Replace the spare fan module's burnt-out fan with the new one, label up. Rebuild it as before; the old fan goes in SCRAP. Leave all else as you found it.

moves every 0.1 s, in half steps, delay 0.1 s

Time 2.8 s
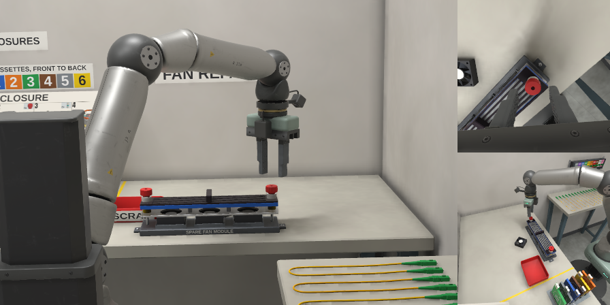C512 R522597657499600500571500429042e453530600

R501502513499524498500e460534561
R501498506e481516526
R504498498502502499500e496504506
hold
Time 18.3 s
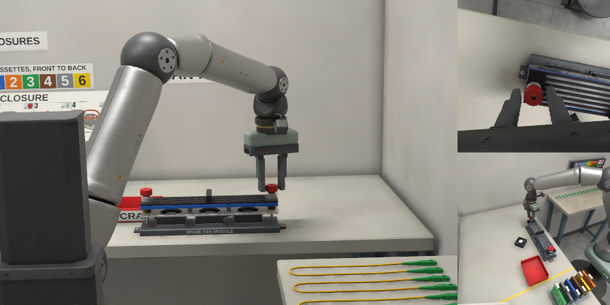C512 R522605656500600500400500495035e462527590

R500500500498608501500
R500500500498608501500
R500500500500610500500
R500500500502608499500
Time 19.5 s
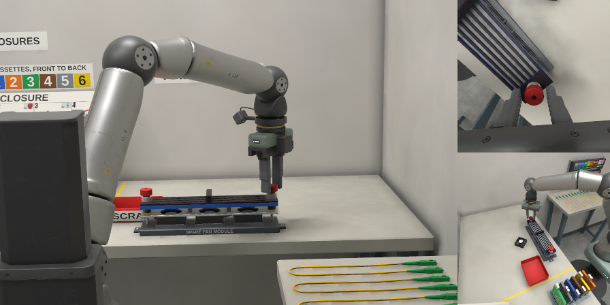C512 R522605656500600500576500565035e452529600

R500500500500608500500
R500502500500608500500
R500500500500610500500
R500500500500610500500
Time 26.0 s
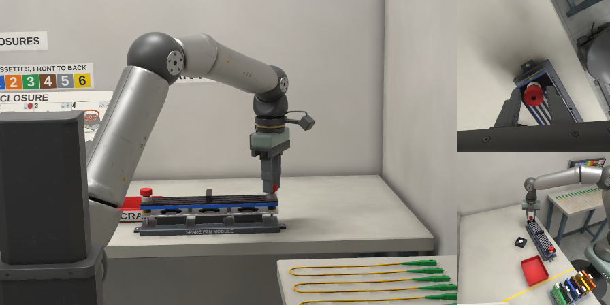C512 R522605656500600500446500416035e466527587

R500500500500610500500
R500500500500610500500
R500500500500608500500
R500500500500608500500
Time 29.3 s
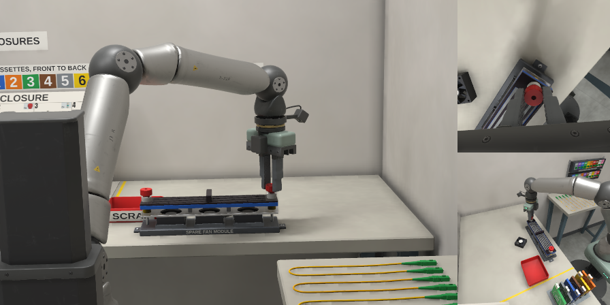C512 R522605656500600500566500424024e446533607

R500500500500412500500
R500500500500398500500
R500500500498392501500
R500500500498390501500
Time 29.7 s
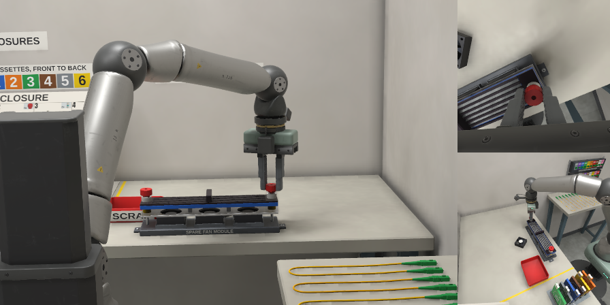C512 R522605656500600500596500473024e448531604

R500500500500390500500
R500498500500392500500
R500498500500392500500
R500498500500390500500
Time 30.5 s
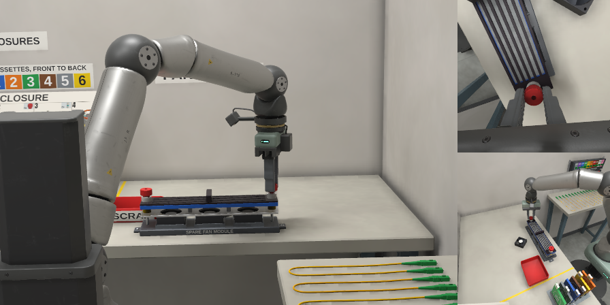C512 R522605656500600500519500598024e455528596

R500498500500390500500
R500498500500392500500
R500498500500390500500
R500498500500390500500
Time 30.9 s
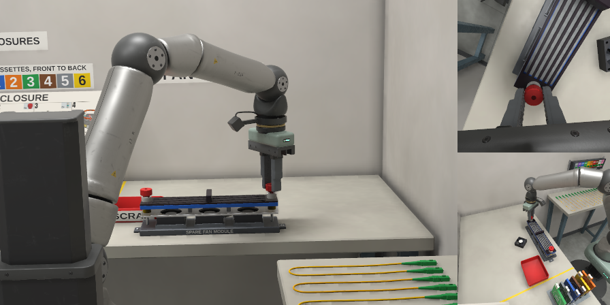C512 R522605656500600500432500573024e459528592

R500496500500392500500
R500496500500392500500
R500496500500390500500
R500496500500390500500
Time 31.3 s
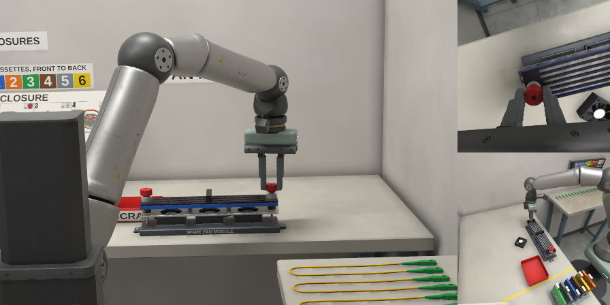C512 R522605656500600500400500499024e462527590

R500496500500390500500
R500496500500390500500
R500496500500392500500
R500496500500392500500
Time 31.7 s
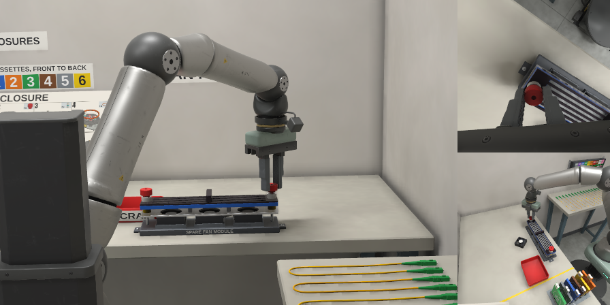C512 R522605656500600500434500425024e465527587

R500496500500390500500
R500496500500390500500
R500496500500392500500
R500494500500394500500
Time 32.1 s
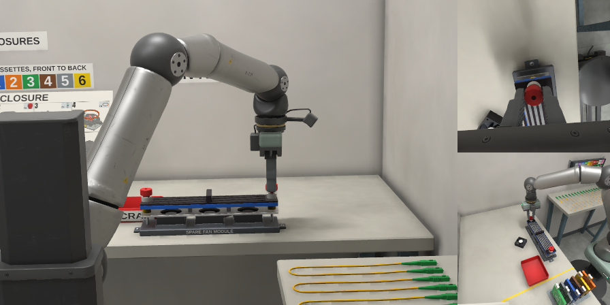C512 R522605656500600500511500401024e469528585

R500494500500406500500
R500498500500422500500
R500502500500456500500
R499502498500486500500
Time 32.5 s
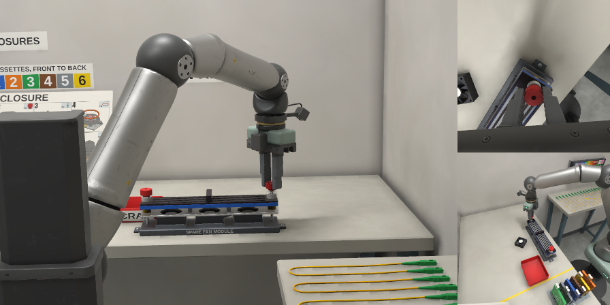C512 R522604656500600500566500425024e470528583

hold
hold
R500486500
R502472499
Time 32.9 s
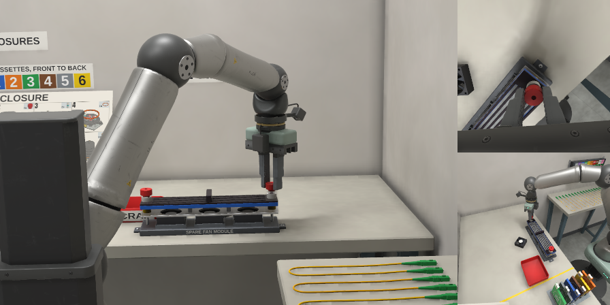C512 R522604656500600500570500429024e471528583

R512470497500504500500
R526474495500510500500
R550486488500516500500
R568498484500522500500
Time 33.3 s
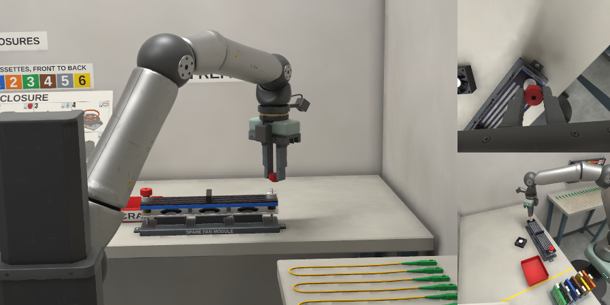C512 R526598655500600500567500425024e472529583

R576514483500524500500
R572526484500524500500
R550552488500516500500
R524576495500508500500
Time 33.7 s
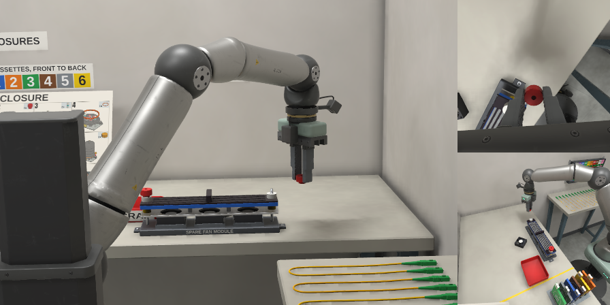C512 R541602651500600500553500415024e481535585

R508584498
R502582499
R500564500
R500542500
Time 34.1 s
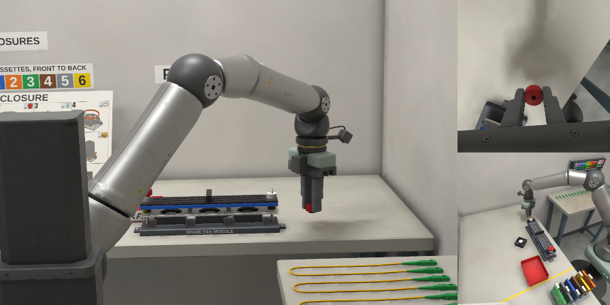C512 R543620651500600500551500414024e484538587

R500528500
R500518500
R500508500
hold
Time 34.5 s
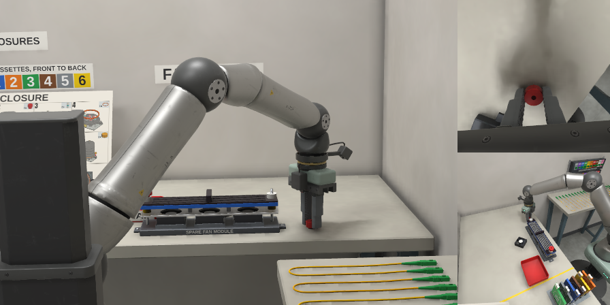C512 R543625651500600500551500414024e485539588

hold
R500500500500500500518
hold
hold
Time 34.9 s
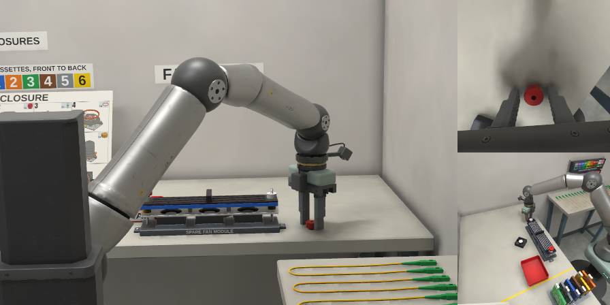C512 R543625651500600500551500414042e485539588

hold
R500494500
R500482500
R500458500
R500432500
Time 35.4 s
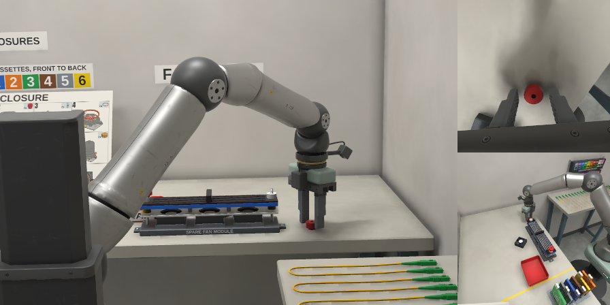C512 R543623651500600500551500414042e484538587

R496412500500506500500
R492402502500514500500
R475414503500538500500
R453440504500572500500
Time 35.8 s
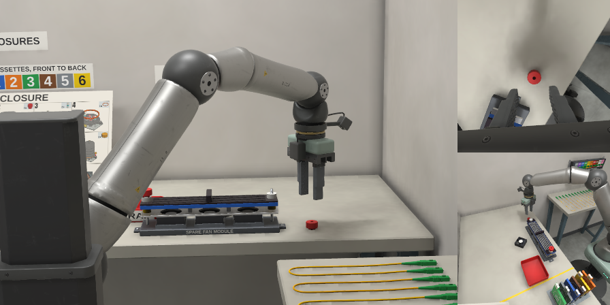C512 R542603651500600500543500410042e479533585

R438464504500596500500
R434486504500604500500
R434498504500604500500
R434500506498604501500
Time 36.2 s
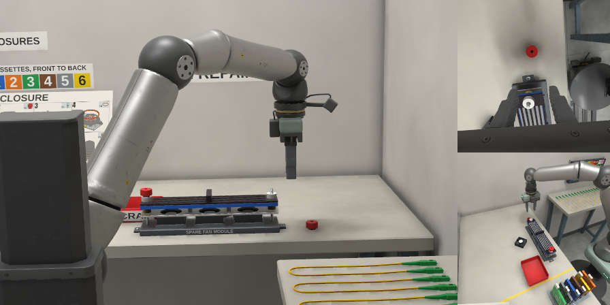C512 R528597652501600500473500404042e467527584

R435500503501606502500
R434500504500606500500
R434500504500604500500
R434502506500604500500
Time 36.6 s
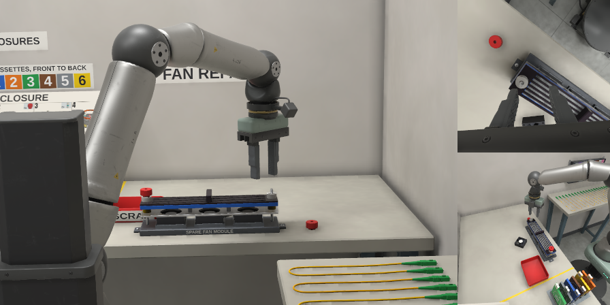C512 R513597653500600500412500452042e456522583

R435500503501606502500
R434500506501606502500
R434500506498606501500
R434500504498606501500
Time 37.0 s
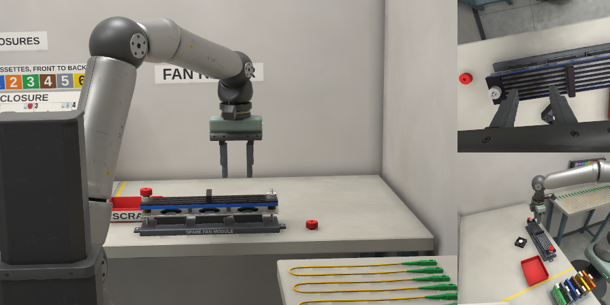C512 R499597654500600500404500530042e448519580

R434500504500604500500
R434500504500604500500
R434500504500606500500
R434500506501606502500
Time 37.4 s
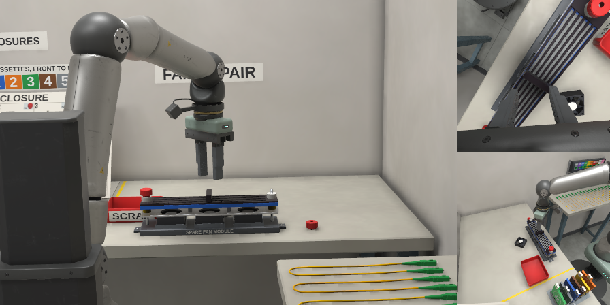C512 R484597655500600500454501589042e441517577

R436500505501606502500
R436500505500606500500
R434500504500606500500
R434500504500606500500
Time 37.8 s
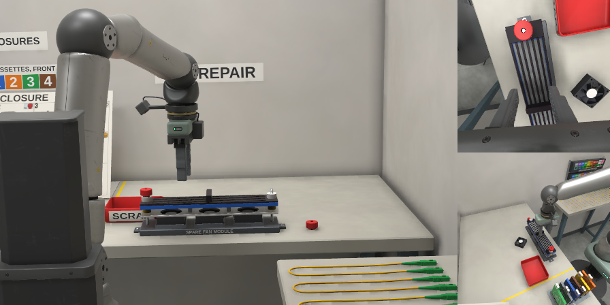C512 R470597656500600500532500595042e436516574

R435500503500602500500
R438498504500598500500
R449500504500582500500
R466500503500556500500
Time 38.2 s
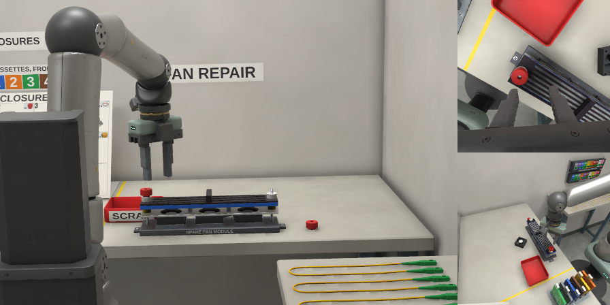C512 R456597657500600500588500547042e433515572

R481500502501532502500
R491500500501514502500
hold
hold
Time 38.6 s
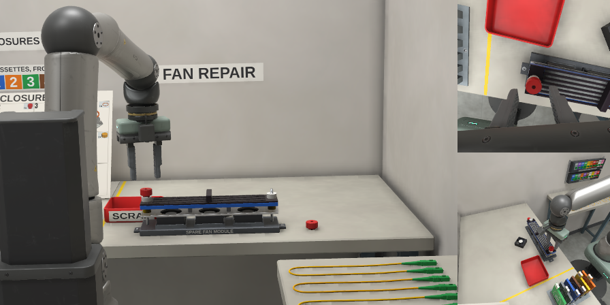C512 R452597657500600500596500527042e433515571

hold
R502508499
R502518499
R500530500
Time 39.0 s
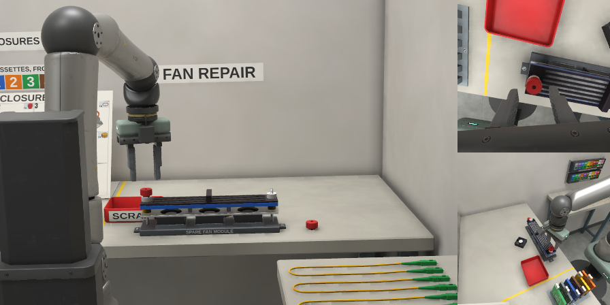C512 R453598656500600500596500527042e433515571

R500538500
R500534500
R502522499
R500510500
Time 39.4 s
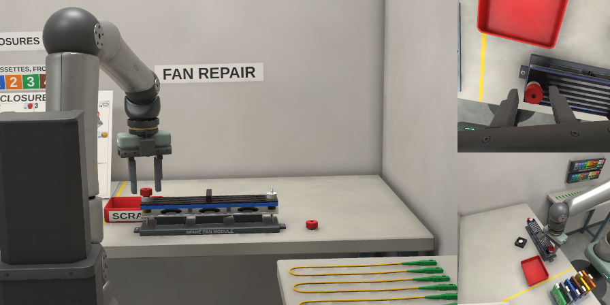C512 R453605656500600500596500527042e433516573

hold
hold
R500500500500500500472
hold
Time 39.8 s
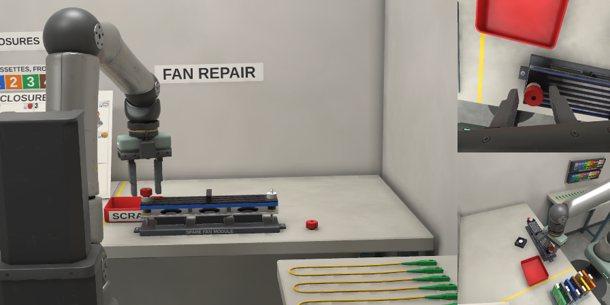C512 R453606657500600500596500527041e433516574

hold
hold
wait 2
R500500500500470500500
R500500500500438500500
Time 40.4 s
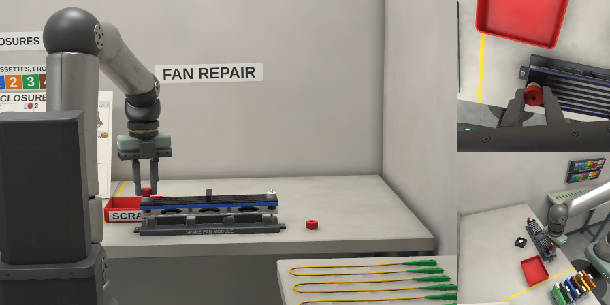C512 R453606656500600500595500530024e433516574

R500500500500414500500
R500500500500398500500
R500500500500392500500
R500500500500390500500
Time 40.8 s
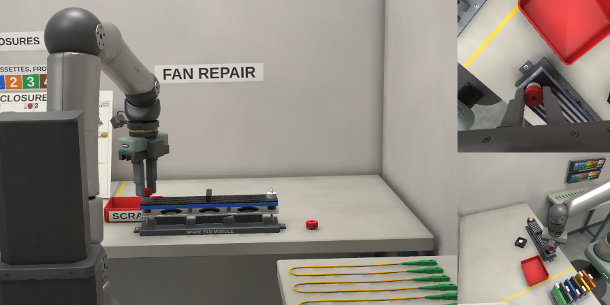C512 R453606656500600500546500589024e434516574

R500500500500390500500
R500500500500390500500
R500500500500392500500
R500500500500392500500
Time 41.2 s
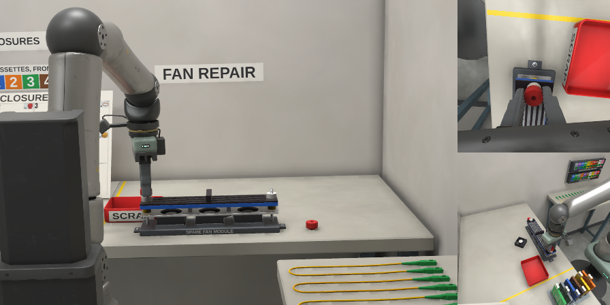C512 R453606656500600500475500597024e434516574

R500500500500390500500
R500500500500390500500
R500500500500392500500
R500500500500392500500
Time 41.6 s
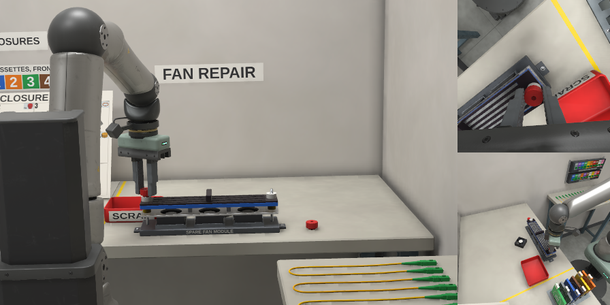C512 R453606656500600500407500537024e435516573

R500500500500390500500
R500500500500390500500
R500500500500390500500
R500500500500390500500
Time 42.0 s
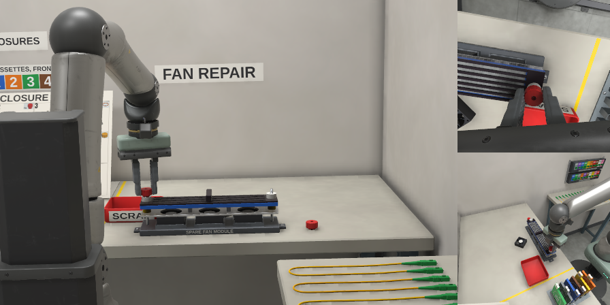C512 R453606656500600500406500466024e436516573

R500500500500390500500
R500500500500392500500
R500500500500390500500
R500500500500390500500
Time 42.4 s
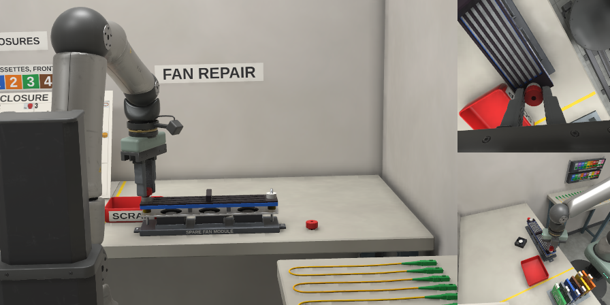C512 R453606656500600500471500404024e437516573

R500500500500390500500
R500500500500394500500
R500500500500408500500
R500500500500426500500
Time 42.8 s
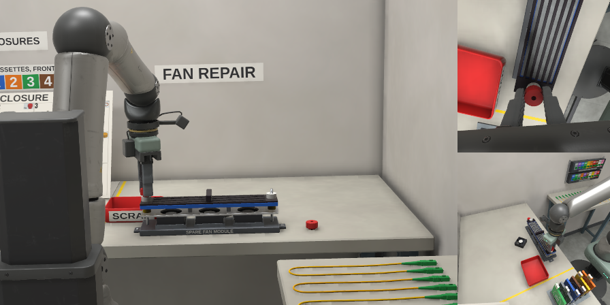C512 R453606656500600500547500412024e437516573

R500500500500458500500
R500500500500486500500
hold
hold
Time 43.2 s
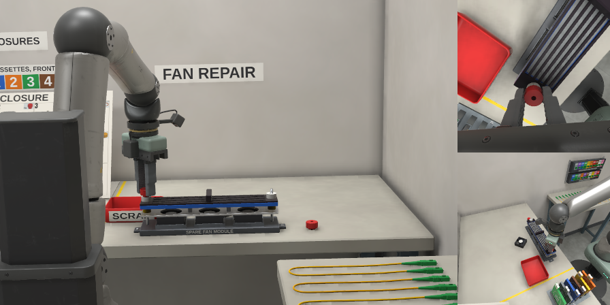C512 R453606656500600500563500422024e438516573

R500500500500500500511
hold
hold
hold
R500500500500516500500
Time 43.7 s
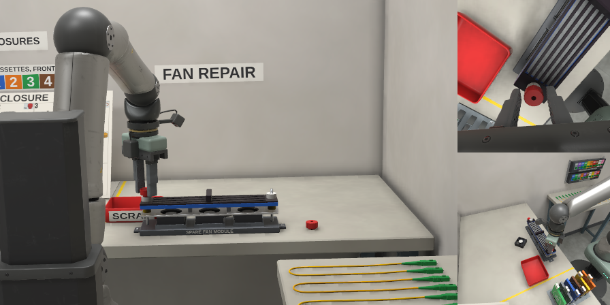C512 R453606656500600500563500422035e438516573

R500500500500544500500
R500500500500574500500
R500500500500596500500
R500500500500604500500
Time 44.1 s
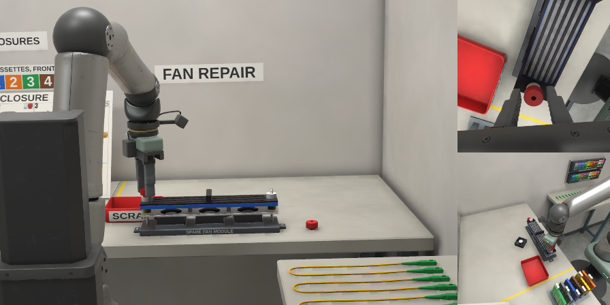C512 R453606656500600500535500406035e437516573

R500500500500608500500
R500500500498608501500
R500500500498610501500
R500500500500610500500
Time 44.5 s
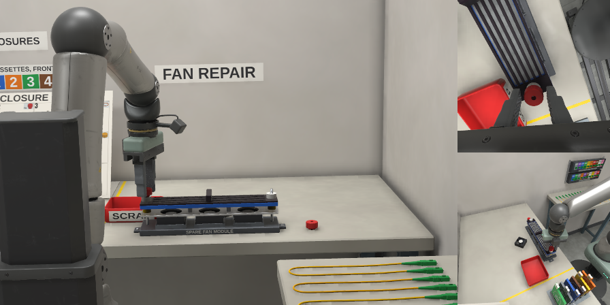C512 R453606656500600500447500415035e436516573

R500500500500610500500
R500500500500610500500
R500500500500608500500
R500500500500608500500
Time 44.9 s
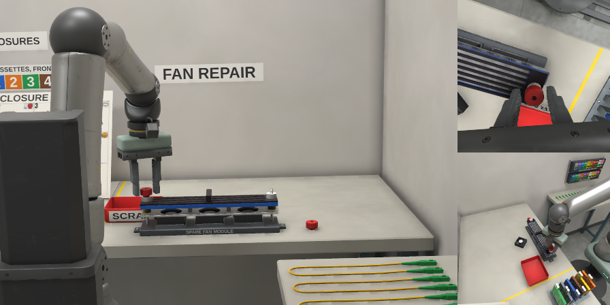C512 R453606657500600500404500472035e436516573

R500500500500610500500e504500500
R500500500500610500500
R502500499500610500500
R498500501500608500500
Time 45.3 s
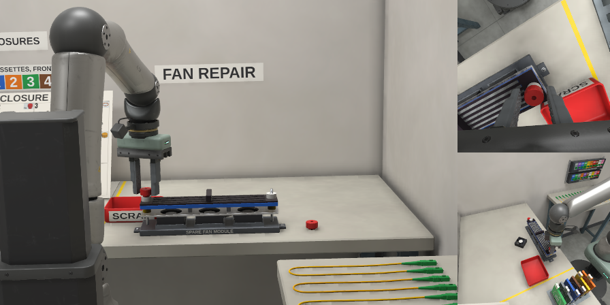C512 R453606656500600500415500552035e436516573

R500500500500608500500
R500500500500610500500
R500500500500610500500
R500500500500610500500
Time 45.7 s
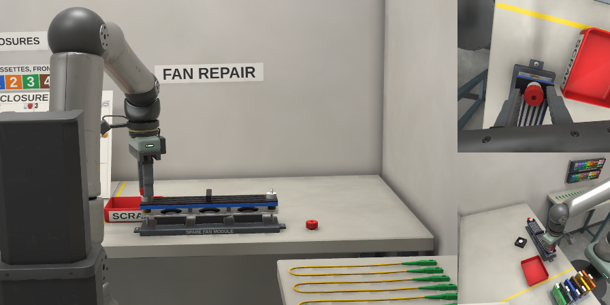C512 R453606656500600500491500600035e435516574

R500500500500608500500
R500500500500608500500
R500500500500608500500
R500500500500600500500
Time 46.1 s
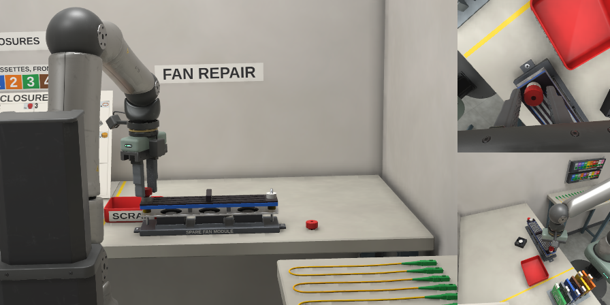C512 R453606656500600500567500574035e434516574

R500500500502586499500
R500500500502558499500
R500500500500526500500
hold
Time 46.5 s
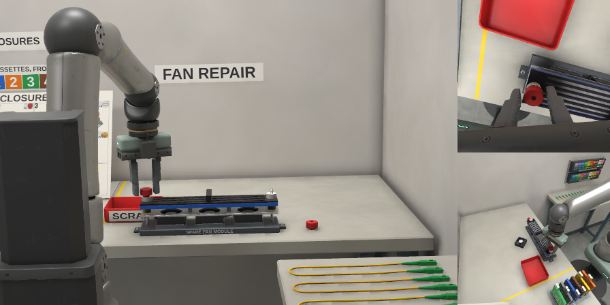C512 R453606656500600500595500530035e433516574

hold
R500500500500500500479
hold
hold
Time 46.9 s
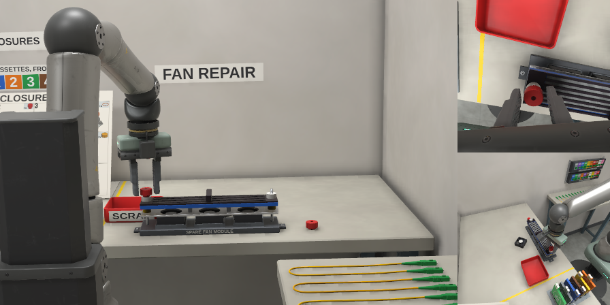C512 R453606656500600500596500527025e433516574

hold
R500500500500484500500
R500500500500454500500
R500500500500426500500
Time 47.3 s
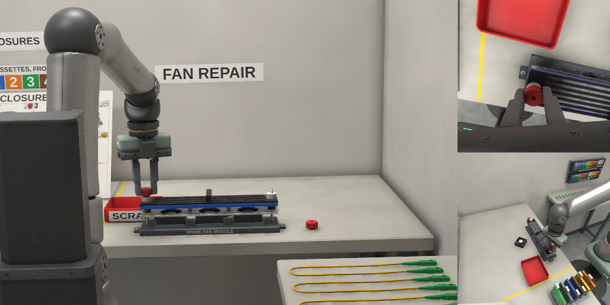C512 R453606656500600500593500536025e434516574

R500500500500406500500
R500500500500396500500
R500500500500392500500
R500500500500390500500
